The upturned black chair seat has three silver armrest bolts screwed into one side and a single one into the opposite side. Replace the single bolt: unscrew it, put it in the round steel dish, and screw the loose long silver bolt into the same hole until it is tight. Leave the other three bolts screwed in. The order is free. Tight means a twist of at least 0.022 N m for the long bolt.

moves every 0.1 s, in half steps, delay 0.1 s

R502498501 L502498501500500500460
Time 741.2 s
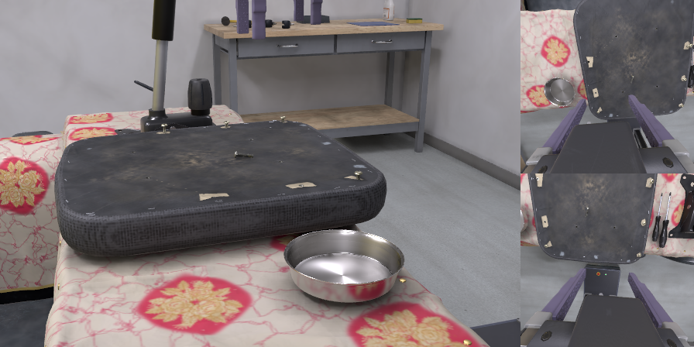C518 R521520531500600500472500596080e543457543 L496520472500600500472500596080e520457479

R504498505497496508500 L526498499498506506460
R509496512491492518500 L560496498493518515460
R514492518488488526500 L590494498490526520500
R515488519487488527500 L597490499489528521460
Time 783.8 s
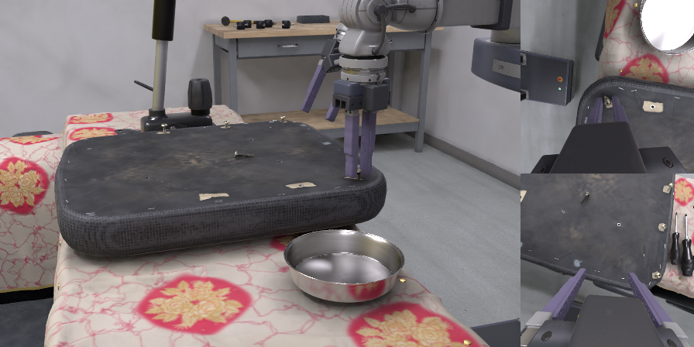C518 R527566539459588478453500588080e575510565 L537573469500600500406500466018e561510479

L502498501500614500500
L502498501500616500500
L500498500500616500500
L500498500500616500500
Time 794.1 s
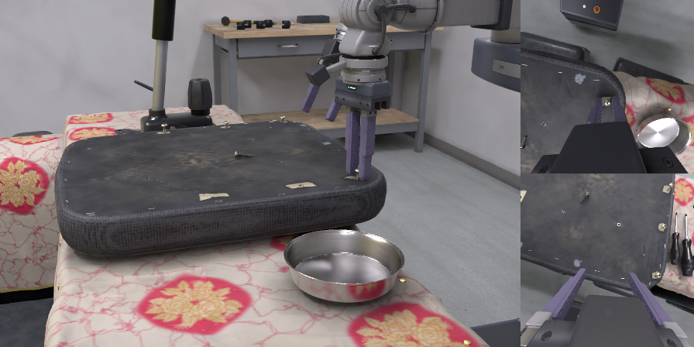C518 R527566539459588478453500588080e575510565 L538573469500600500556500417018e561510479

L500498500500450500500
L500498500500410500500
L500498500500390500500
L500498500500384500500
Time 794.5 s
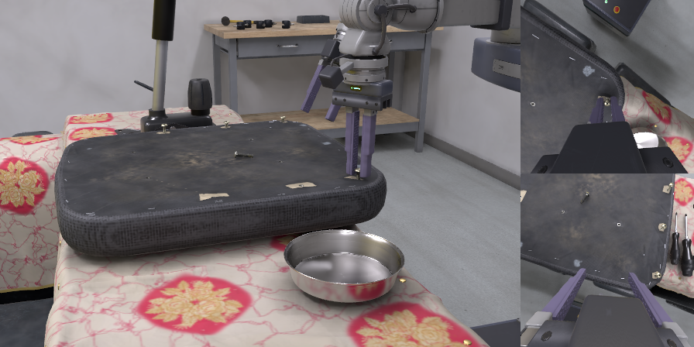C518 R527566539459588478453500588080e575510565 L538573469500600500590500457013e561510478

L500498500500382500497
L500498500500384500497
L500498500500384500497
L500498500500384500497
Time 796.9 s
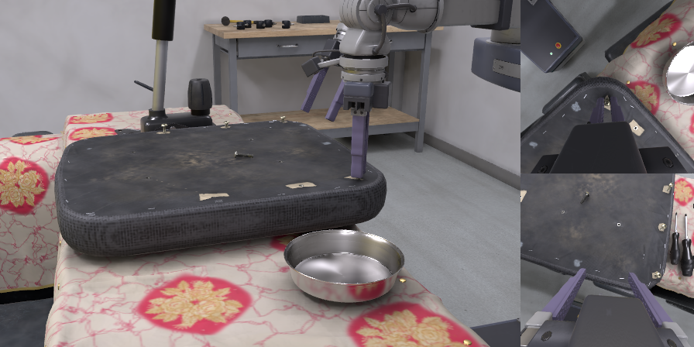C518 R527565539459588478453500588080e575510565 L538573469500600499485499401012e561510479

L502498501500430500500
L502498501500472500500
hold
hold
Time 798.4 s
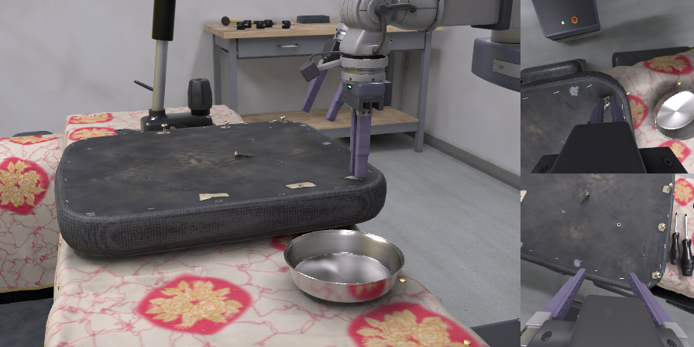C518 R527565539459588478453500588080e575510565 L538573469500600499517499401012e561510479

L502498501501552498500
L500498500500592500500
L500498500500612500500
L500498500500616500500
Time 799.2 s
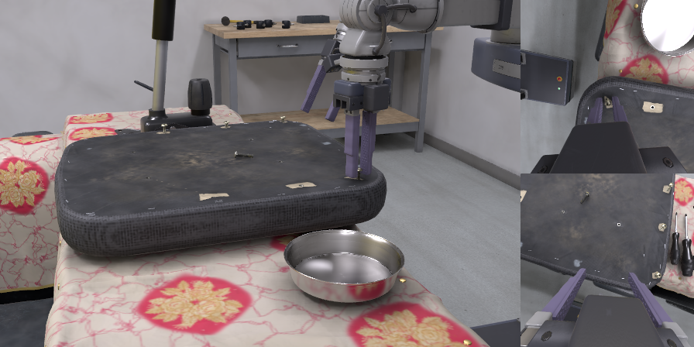C518 R527566539459588478453500588080e575510565 L538573469500600500406500465018e561510479

L499498502500616500500
L500498500500616500500
L502498501500616500500
L502498501500616500500
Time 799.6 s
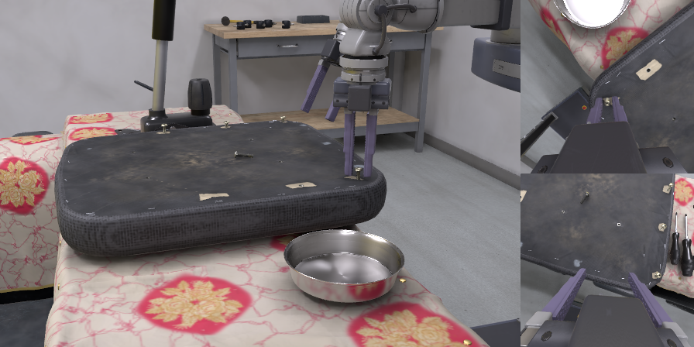C518 R527566539459588478453500588080e575510565 L538573469500600500411500546018e561510478

L500498500500616500500
L500498500498616499500
L500498500498616499500
L502498501500616500500
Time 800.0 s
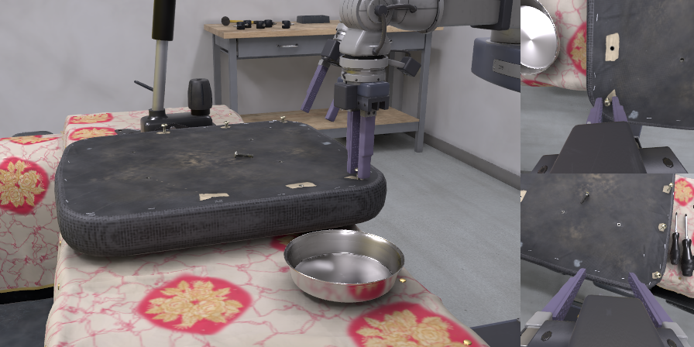C518 R527566539459588478453500588080e575510565 L537573469500600500474500597018e561510479

L500498500500616500500
L500498500500616500500
L500498500500616500500
L502498501500618500500
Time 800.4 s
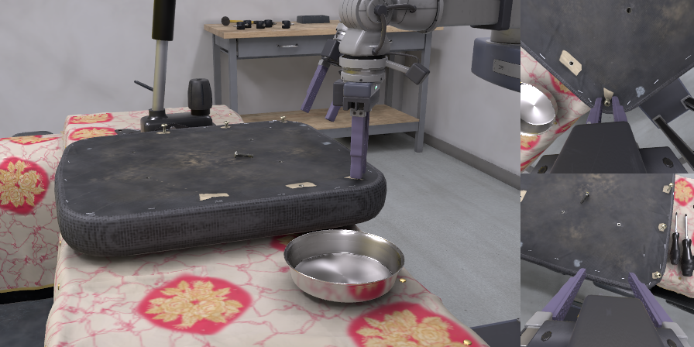C518 R527566539459588478453500588080e575510565 L537573469500600500554500584018e561510478

L502498501500618500500
L500498500500616500500
L500498500500616500500
L500498500499616502500
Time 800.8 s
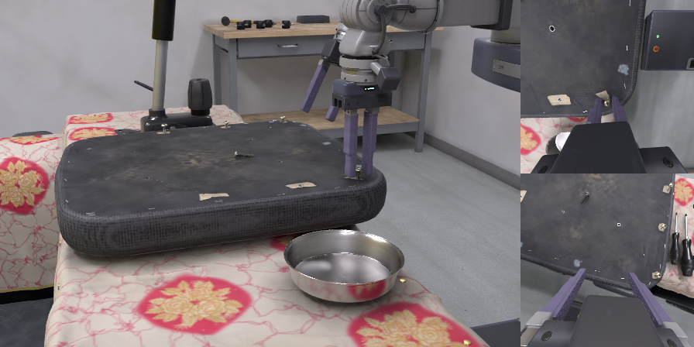C518 R527566539459588478453500588080e575510565 L538573469500600500599500517018e561510478

L502498501499618502500
L502498501500616500500
L499498502500616500500
L499498502500608500500
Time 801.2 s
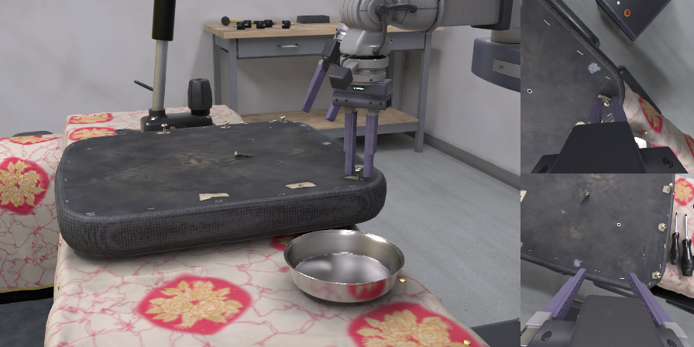C518 R527566539459588478453500588080e575510565 L538573469500600500579500438018e561510478

L500498500500570500500
L502498501500528500500
hold
L500498500
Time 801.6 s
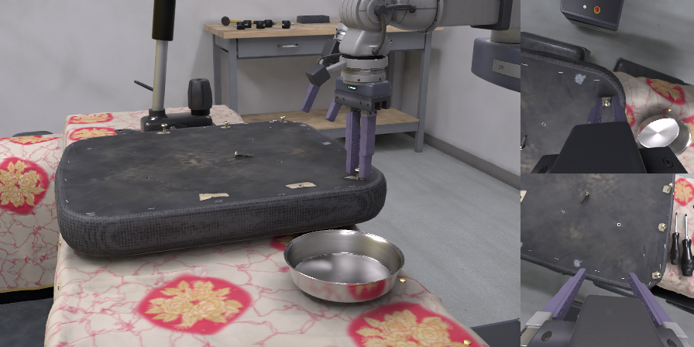C518 R527566539459588478453500588080e575510565 L537573469500600500556500417018e561510479

L500498500500500500492
L500498500500498500500
L502498501500488500500
L500498500500450500500
L500498500500410500500
L500498500500388500500
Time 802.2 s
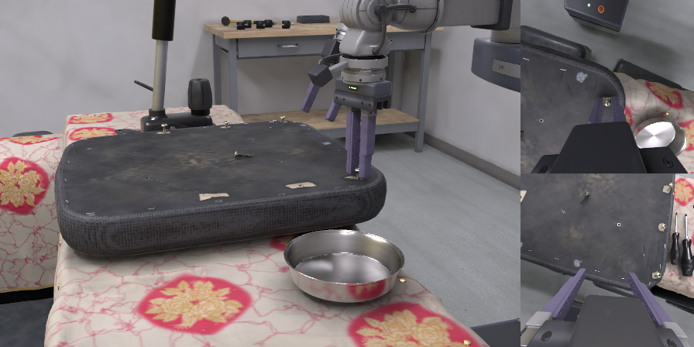C518 R527566539459588478453500588080e575510565 L538573469500600500574500432013e561510478

L500498500500386500500
L500498500500384500497
L500498500500384500497
L500498500500384500500
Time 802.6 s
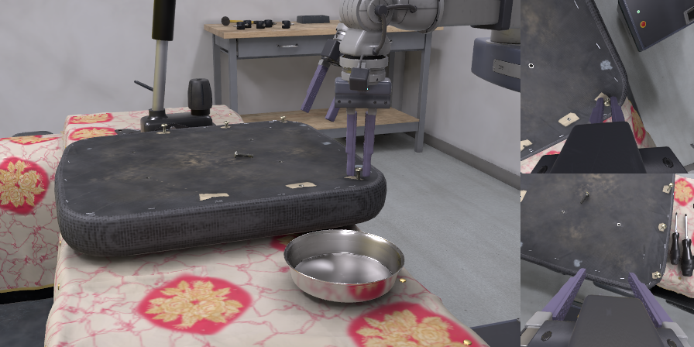C518 R527566539459588478453500588080e575510565 L538573469500600500600500508012e561510478

L500498500500384500500
L502498501500384500500
L502498501500384500500
L502498501500382500500
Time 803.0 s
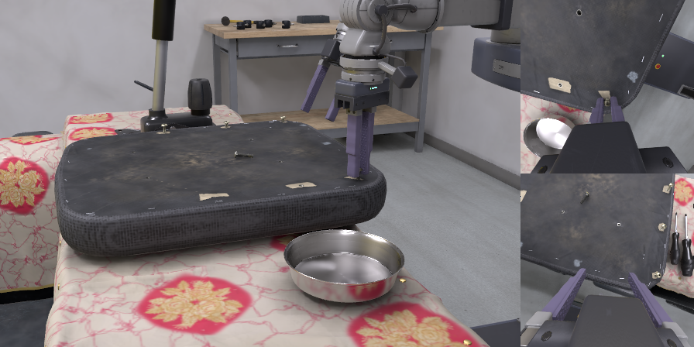C518 R527565539459588478453500588080e575510565 L537573469499600500562501579012e561510479

L502498501501382498500
L502498501501384498500
L502498501500384500500
L502498501500384500500
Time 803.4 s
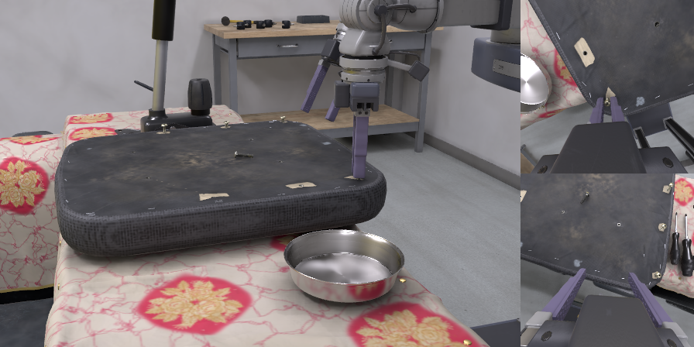C518 R527566539459588478453500588080e575510565 L537573469500600500483500598012e561510479

L502498501500382500500
L502498501500384500500
L502498501500384500500
L502498501502384501500
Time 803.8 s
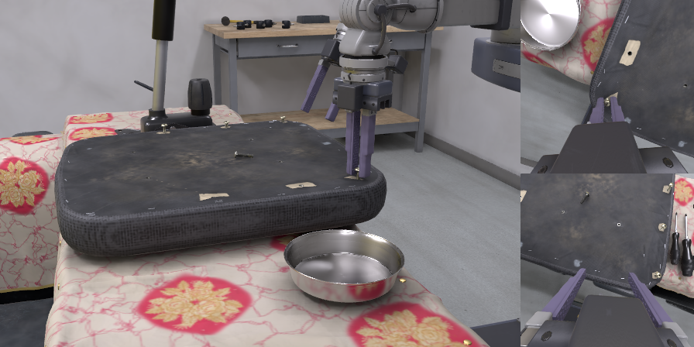C518 R527566539459588478453500588080e575510565 L538573469500600499415500553012e561510479

L502498501502384501500
L502498501500384500500
L502498501501384498500
L502498501500384500500
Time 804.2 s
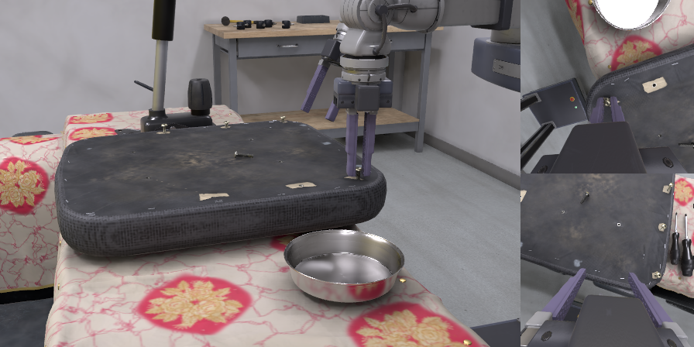C518 R527565539459588478453500588080e575510565 L538573469500600499404500473012e561510479

L502498501500384500500
L502498501500384500500
L500498500502382501500
L500498500500382500500
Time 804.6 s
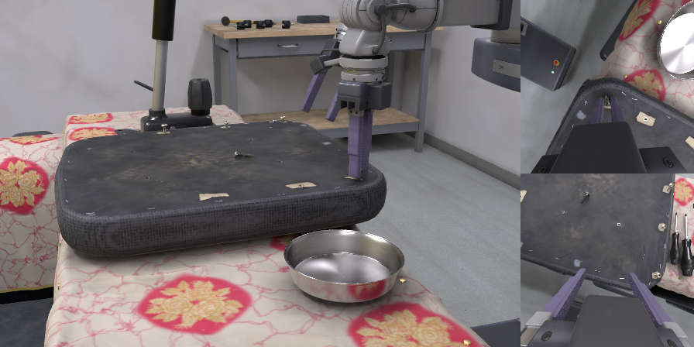C518 R527565539459588478453500588080e575510565 L538573469500600500455500411012e561510478

L500498500500390500500
L502498501500430500500
hold
L500498500500496500500
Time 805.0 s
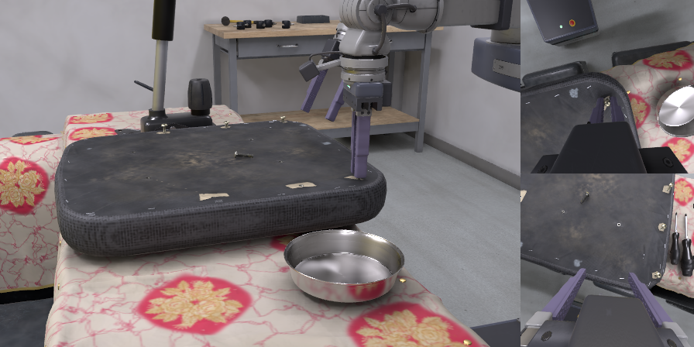C518 R527565539459588478453500588080e575510565 L538573469500600500515500401012e561510478

hold
hold
L500498500500500500500
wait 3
L500498500500504500506
L500498500500514500500
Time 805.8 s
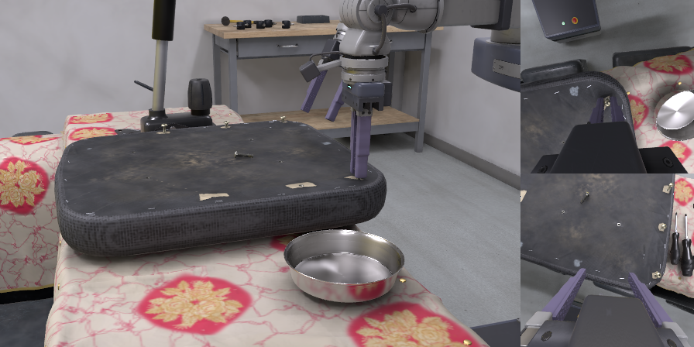C518 R527565539459588478453500588080e575510565 L538573469500600500517500401012e561510478

L500498500500552500500
L500498500500592500500
L502498501500612500500
L502498501500616500500
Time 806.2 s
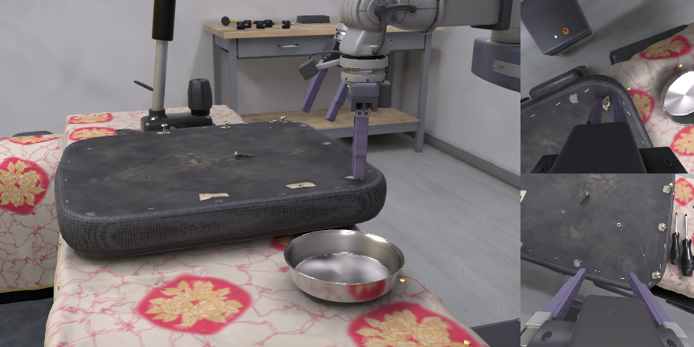C518 R527566539459588478453500588080e575510565 L538573469500600500473500404018e561510478

L499498502500618500500
L499498502500618500500
L500498500500616500500
L502498501500616500500
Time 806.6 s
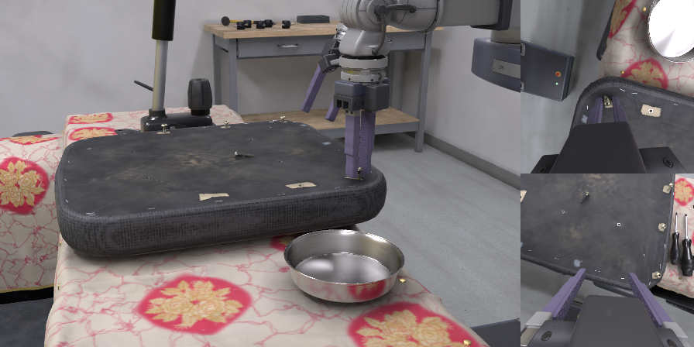C518 R527566539459588478453500588080e575510565 L537573469500600500410500456018e561510478

L500498500500616500500
L500498500500616500500
L500498500500616500500
L502498501500616500500
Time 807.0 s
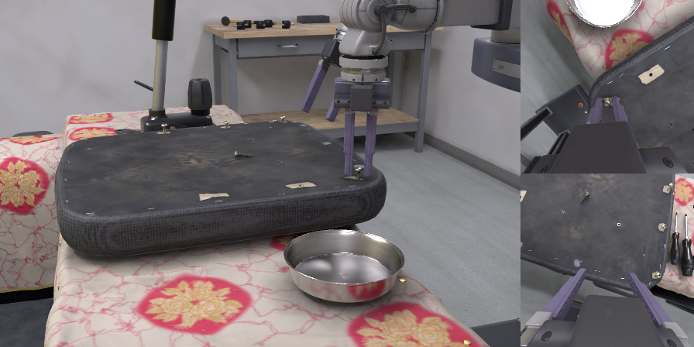C518 R527566539459588478453500588080e575510565 L537573469500600500407500536018e561510478

L502498501500618500500
L500498500500616500500
L500498500500616500500
L500498500500616500500
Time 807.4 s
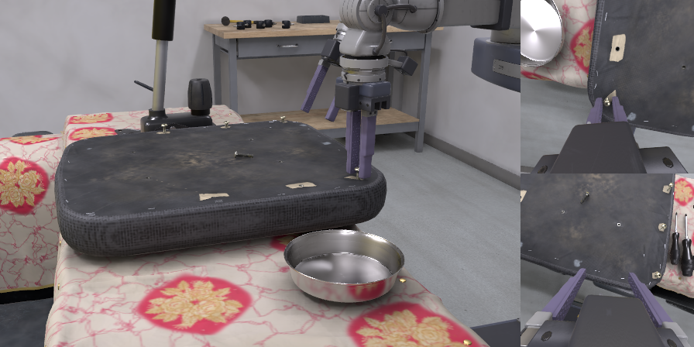C518 R527566539459588478453500588080e575510565 L537573469500600500464500593018e561510478

L502498501499616502500
L502498501499616502500
L502498501498616499500
L500498500498616499500
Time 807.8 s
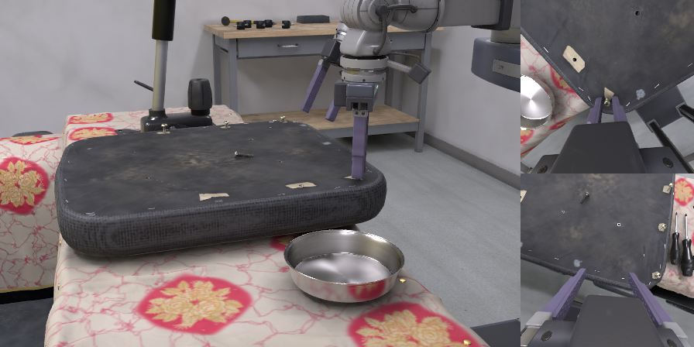C518 R527566539459588478453500588080e575510565 L538573469500600500545500589018e561510479

L500498500500616500500
L500498500500616500500
L500498500500616500500
L500498500500614500500
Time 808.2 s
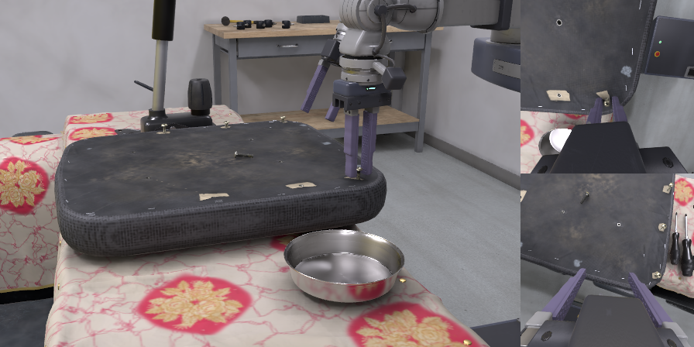C518 R527566539459588478453500588080e575510565 L538573469500600500596500526018e561510478

L500498500500616500500
L502498501500616500500
L502498501500616500500
L502498501500610500500
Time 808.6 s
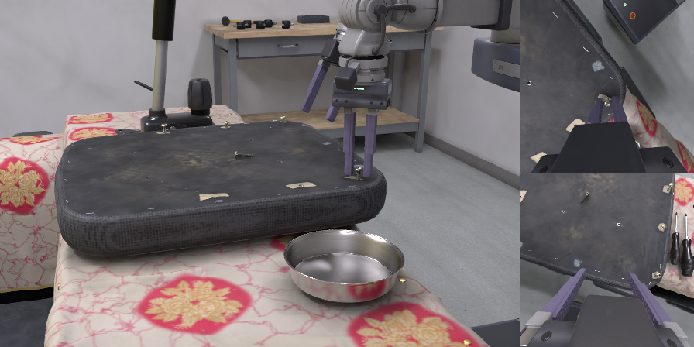C518 R527566539459588478453500588080e575510565 L538573469500600500585500447018e561510478

L500498500500572500500
hold
hold
hold
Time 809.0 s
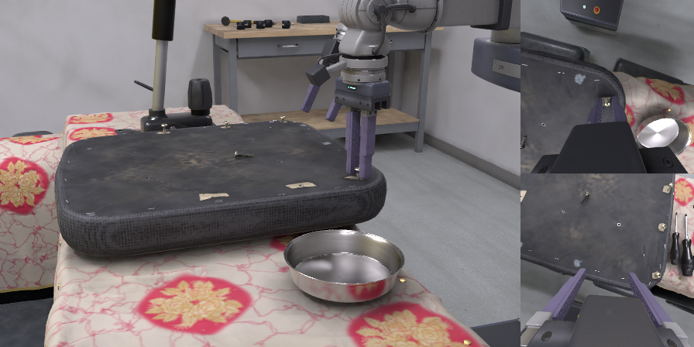C518 R527566539459588478453500588080e575510565 L538573469500600500556500417018e561510478

L500498500500498500492
L500498500500488500500
L502498501500450500500
L500498503500410500500
L502498501500390500500
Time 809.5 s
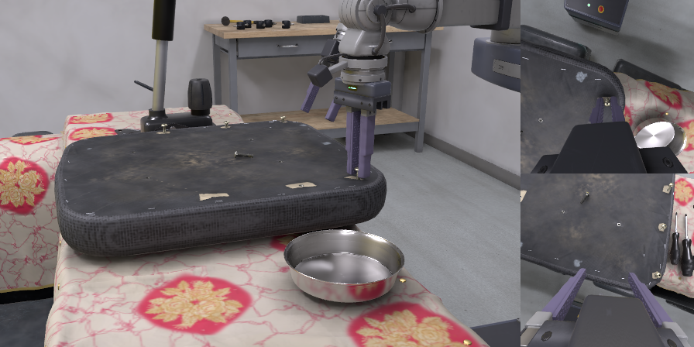C518 R527566539459588478453500588080e575510565 L538573469500600500573500432013e561510478

L500498500500384500500
L500498500500382500497
L500498500500384500500
L500498500499384502500
